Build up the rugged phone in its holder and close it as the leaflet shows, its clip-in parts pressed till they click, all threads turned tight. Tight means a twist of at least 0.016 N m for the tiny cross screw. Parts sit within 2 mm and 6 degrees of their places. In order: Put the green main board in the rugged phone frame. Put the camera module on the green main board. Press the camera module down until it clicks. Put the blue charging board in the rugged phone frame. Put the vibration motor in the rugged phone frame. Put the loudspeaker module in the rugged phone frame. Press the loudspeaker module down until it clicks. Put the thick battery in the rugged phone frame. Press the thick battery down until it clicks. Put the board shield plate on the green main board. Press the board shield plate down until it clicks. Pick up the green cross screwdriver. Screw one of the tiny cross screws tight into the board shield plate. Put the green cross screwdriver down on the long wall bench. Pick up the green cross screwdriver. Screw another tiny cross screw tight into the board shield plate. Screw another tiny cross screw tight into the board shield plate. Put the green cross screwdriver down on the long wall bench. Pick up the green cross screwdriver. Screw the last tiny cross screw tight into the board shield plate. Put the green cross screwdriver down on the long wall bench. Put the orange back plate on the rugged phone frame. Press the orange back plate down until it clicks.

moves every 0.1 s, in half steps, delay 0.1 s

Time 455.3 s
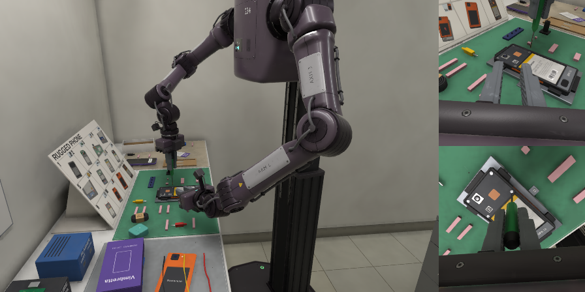C520 R453619505500600500559500581014e462526575 L466622467441521578580500560020e557548394

R503508499
R503508499
R503506499
R502506501
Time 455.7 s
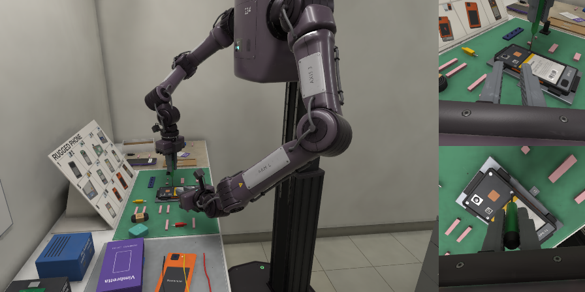C520 R453621505500600501559500580014e462527574 L466622467441521578580500560020e557548394

R502504501
R502504501
hold
hold
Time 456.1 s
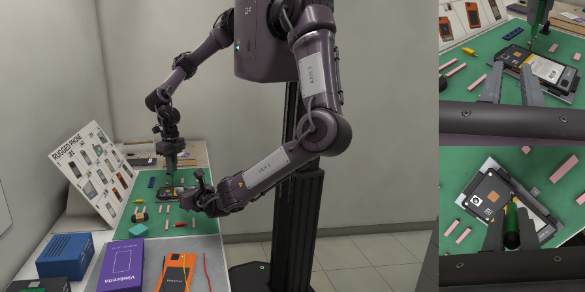C520 R453622505499600501559500581014e463527574 L467622468441521578580500560020e557548394

R501502503498538499500
R499502502498578499500
R499502502500590500500
R499502502500590500500
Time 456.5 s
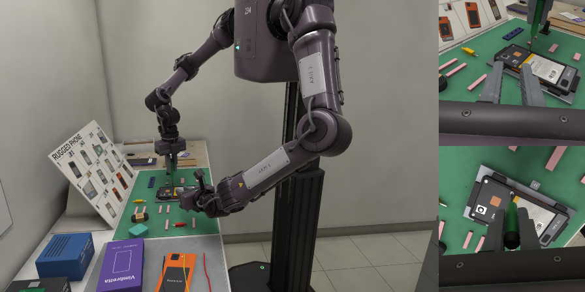C520 R453622505500600500589500546014e465529575 L467622468441521578580500560020e557548394

R499502502500590500500
R499502504500590500500e510512497
R499502504500590500500
R499502504500590500500
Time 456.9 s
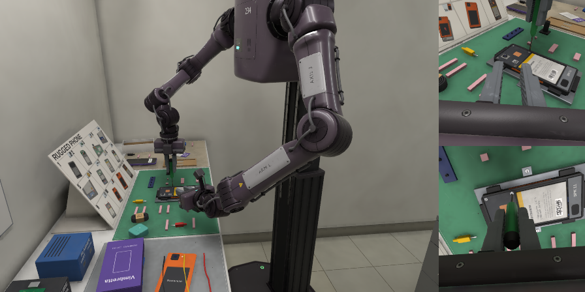C520 R453622505500600500598500479014e468532575 L467622467441521578580500560020e557548394

R501502503502590501500
R503502503501586503500
R502502505499568502500
R500502504500548500500
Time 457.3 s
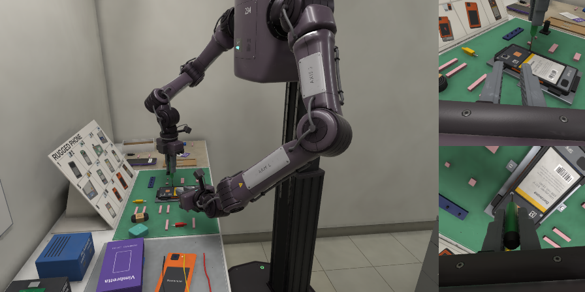C520 R453622505499600500568501426014e471535575 L467622467441521578580500560020e557548394

R500502504501538498500
R500502504500536500500
R500502504500536500500
R503502503502536501500
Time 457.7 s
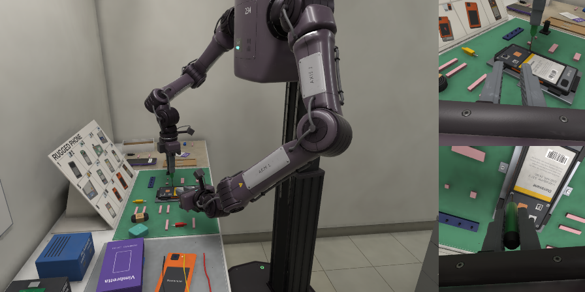C520 R452622505500600500548500412014e472536575 L467622467441521578580500560020e557548394

R503502503502538501500
R502502505500538500500
R502502505500536500500
R500502504500538500500
